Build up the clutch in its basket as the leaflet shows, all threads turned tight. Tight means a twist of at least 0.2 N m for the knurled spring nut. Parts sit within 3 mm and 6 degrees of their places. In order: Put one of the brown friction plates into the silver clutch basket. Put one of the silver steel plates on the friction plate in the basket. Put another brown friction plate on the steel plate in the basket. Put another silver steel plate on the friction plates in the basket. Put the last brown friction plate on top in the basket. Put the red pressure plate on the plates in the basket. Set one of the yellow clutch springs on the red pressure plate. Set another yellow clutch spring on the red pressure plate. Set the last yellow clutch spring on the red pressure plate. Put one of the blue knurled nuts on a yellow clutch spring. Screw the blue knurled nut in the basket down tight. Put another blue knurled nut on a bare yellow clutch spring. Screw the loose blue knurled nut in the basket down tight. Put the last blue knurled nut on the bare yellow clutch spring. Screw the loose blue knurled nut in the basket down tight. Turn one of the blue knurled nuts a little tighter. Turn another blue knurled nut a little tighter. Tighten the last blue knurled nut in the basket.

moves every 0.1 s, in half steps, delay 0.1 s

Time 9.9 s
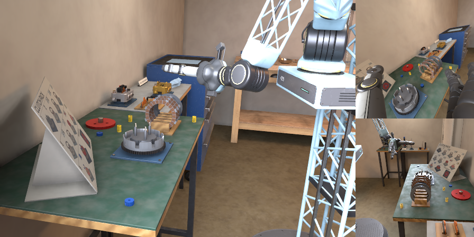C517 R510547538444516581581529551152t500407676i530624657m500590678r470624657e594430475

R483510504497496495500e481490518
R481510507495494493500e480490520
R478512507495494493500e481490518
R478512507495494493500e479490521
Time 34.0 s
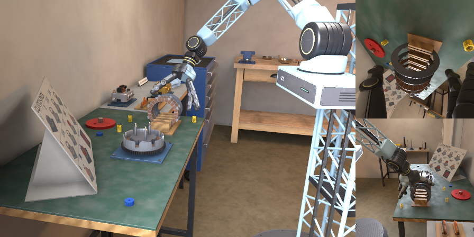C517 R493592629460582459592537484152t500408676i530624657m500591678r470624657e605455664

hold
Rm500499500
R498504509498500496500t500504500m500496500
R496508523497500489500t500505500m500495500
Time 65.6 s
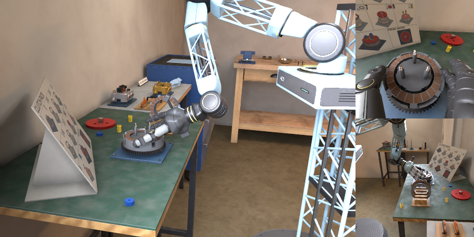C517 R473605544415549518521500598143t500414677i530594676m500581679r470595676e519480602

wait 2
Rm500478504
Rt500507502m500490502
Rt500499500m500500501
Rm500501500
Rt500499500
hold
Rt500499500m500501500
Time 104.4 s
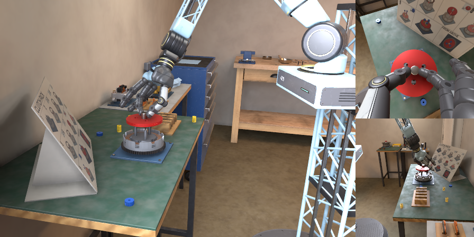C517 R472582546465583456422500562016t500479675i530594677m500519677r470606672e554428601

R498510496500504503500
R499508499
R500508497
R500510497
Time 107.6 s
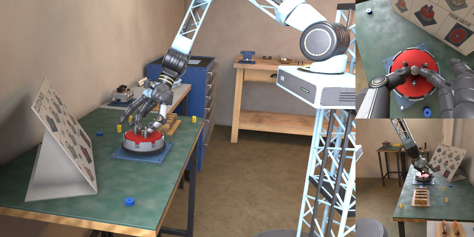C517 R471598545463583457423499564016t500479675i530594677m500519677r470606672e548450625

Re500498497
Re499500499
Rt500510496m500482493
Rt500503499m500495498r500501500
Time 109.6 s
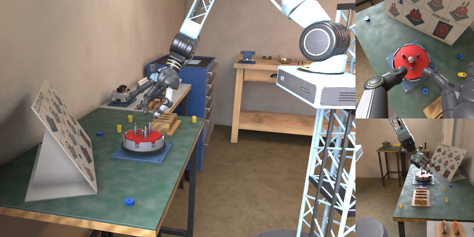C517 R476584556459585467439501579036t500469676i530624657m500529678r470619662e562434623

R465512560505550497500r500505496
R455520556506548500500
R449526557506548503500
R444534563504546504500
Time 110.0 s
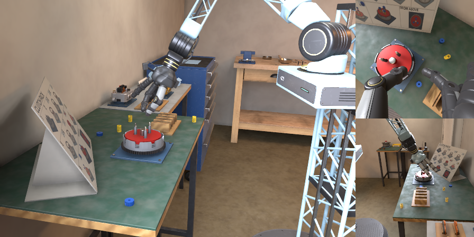C517 R469586568453587485470500595036t500469676i530624657m500529678r470624658e561446635

R443542564504544504500
R438544563503540505500e466576529
R440544559502536507500
R446542554500530506500
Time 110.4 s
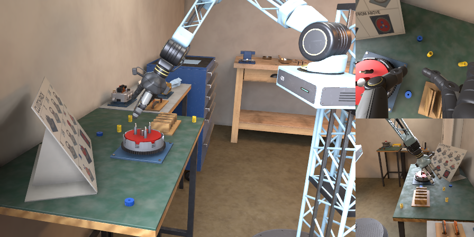C517 R457595582449586502500498600036t500469676i530624657m500529678r470625657e555460641

R455536548500524506500
R462530536499518504500
R472522529499514504500
R485512516
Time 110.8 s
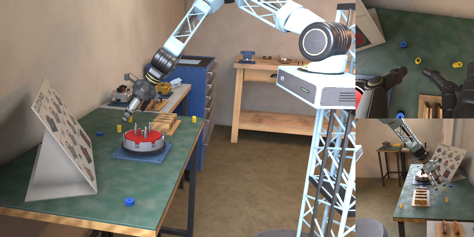C517 R448602591447584509516499599036t500469676i530624657m500529678r470625657e551469642

hold
hold
hold
R490516502
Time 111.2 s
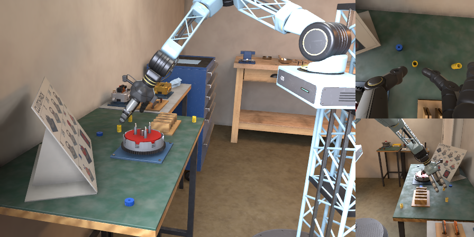C517 R447603592447584510518499598036t500469676i530624657m500529678r470625657e551469643

R482530505
R476540506497500500500e483544507
R476538506e485544505
R482532505e486538504
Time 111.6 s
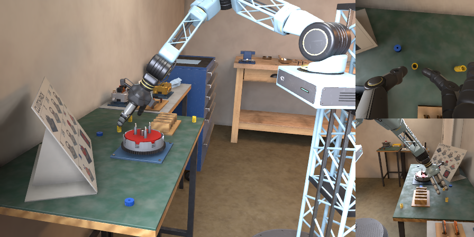C517 R443609593447584510518500598036t500469676i530624657m500529678r470625657e548477643

R485524502
R492512500
hold
hold
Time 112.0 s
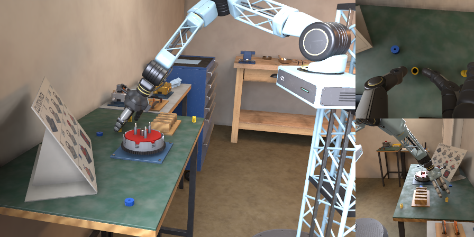C517 R440613594447584509518501598036t500469676i530624657m500529678r470625657e546480643

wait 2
Rt500503500m500497500
Rt500506500m500494500
hold
Rt500506500m500494500
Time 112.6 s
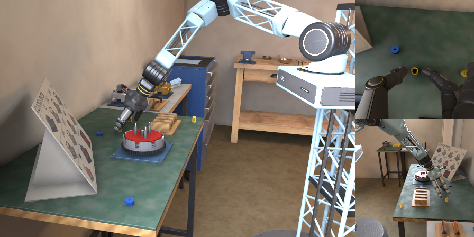C517 R440613594446584510518501598029t500473676i530624657m500525678r470625657e546480643

Rt500506500m500494500
Rt500506500m500494500
Rt500506500m500494500
Rt500506500m500494500
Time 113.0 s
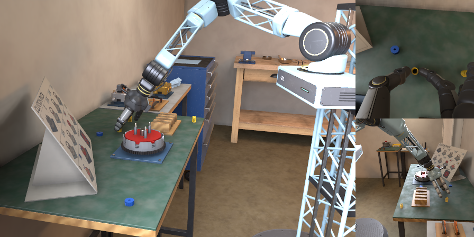C517 R440613594446584510518501598016t500479676i530624657m500519679r470625657e546480643

Rt500502499m500495498r500499500
Rt500504498i500495504m500491496r500496503
Rt500507496i500493506m500487494r500493506
Ri500492506r500492506
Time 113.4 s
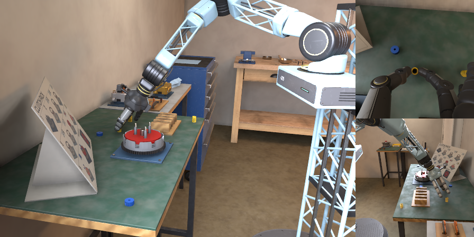C517 R440613594446584510518501598013t500480676i530622659m500517678r470622659e546480643

R500494500t500509497i500492506m500487495r500492506
R501468499i500492506r500492506
R503438494i500492505r500492505
R511414478501496499500i500492505r500492505e520426480
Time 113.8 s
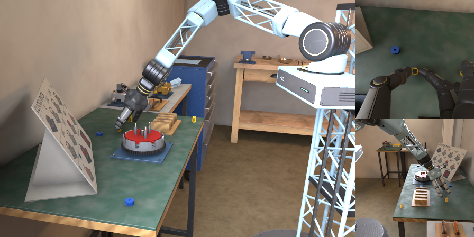C517 R440609594446584509518501598012t500481676i530612667m500517678r470612667e548474642

R520406459501494499500i500492505r500492505
R529408440501492499500i500492505r500492505
R535416424500492500500i500492505r500492504
R542428414500492500500i500492504r500492504e515440471
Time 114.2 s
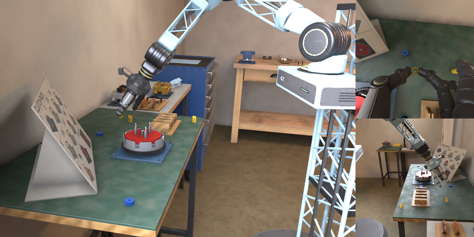C517 R445590585446584508514500599012t500481676i530602673m500517678r470602673e552458636

R543438410500494500500
R546446407499494499500
R545454401499492499500e501456460
R548468401500490500500e494470465
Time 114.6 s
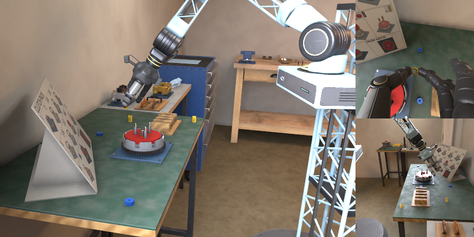C517 R454578566445584505510500600012t500481676i530596676m500517678r470596676e554448629

R544484405500490500500e484486467
R537512423500492500500e473508476
R527536443499494499500e464528486
R515548471499494499500e466540499
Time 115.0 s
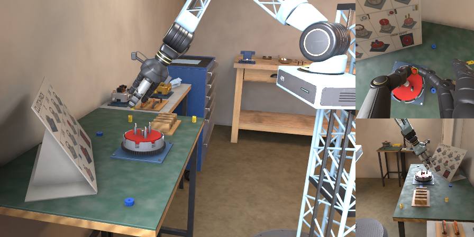C517 R463576548445584502504500600012t500481676i530596676m500517678r470596676e549448624

R505544488e475538504
R503528497500498500500e486524504
Re494510500
hold
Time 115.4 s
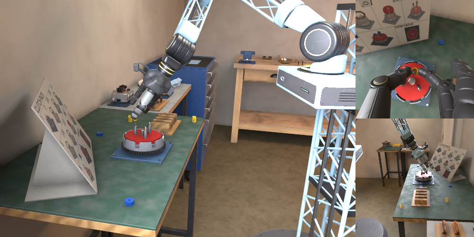C517 R464584545445584501501500600012t500481676i530596676m500517678r470596676e545453624

hold
hold
R500504500
R503508500
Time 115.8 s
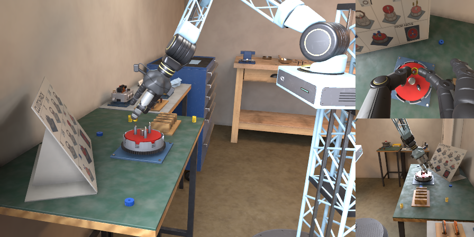C517 R464584545445584501501500600012t500481676i530596676m500517678r470596676e545454625

R503512500
R500512500
R500512500
R500510500
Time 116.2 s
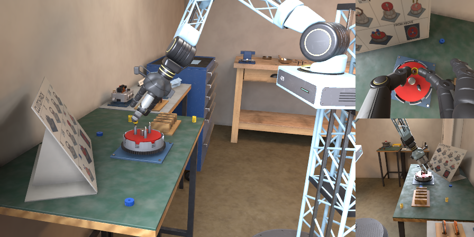C517 R464587545445584501501500600012t500481676i530596676m500517678r470596676e544456625

R501510499
R500512500
R500512500
R501512501
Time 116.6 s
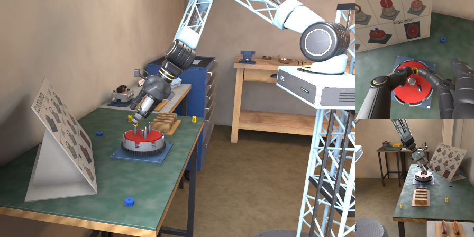C517 R464589545445584501501500600012t500481676i530596676m500517678r470596676e543458625

R501512501
R500512500
R500512500
R500512500
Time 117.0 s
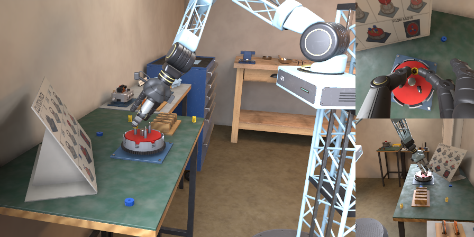C517 R464592545445584501501500600012t500481676i530596676m500517678r470596676e541460625

R500512500
R500510500
R501510499
R501510499
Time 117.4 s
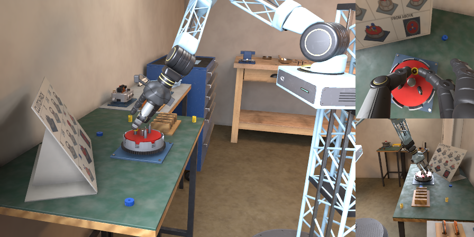C517 R464594545445584501501500600012t500481676i530596676m500517678r470596676e540462626

R500512500
R500512500e495516506
R500512500
R500510500
